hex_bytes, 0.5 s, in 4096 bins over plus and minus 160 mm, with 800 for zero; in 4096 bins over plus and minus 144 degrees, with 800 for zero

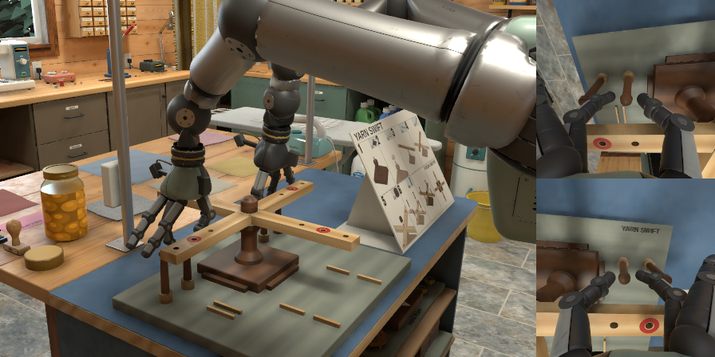R -2 421 1151, -14 98 14, 42 -7 91, 28, tips 0 -24 145, 23 102 130, 0 22 146, -23 101 130. L -145 424 931, -5 100 -4, 68 6 73, 30, tips 0 26 145, 23 -102 129, 0 -22 146, -23 -103 129. Base. Camera 548, 0 31 95, 100 -2 0

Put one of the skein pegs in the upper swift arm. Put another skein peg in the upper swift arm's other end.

7F27F9847800800800C69800800800800800800800800800800800800801804845800800800C8080080380F8007E27E48007C681C8007EE7E9800800800
